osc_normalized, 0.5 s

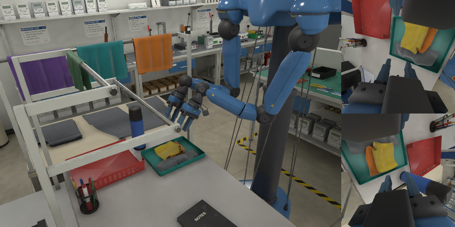R 455 -242 199, 55 8 -83, 83 -1 55, 40. L 457 -118 201, 55 -6 -83, -83 1 -55, 40. Base. Camera 1033 823 834, -43 -78 -45, -86 50 -5

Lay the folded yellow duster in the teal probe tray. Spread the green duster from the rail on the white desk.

[0.218, 0.051, 0.295, -0.058, -0.144, -0.012, 0.09, 0.219, 0.200, 0.299, -0.012, -0.147, 0.015, -0.01, 0.000, 0.000, 0.000]
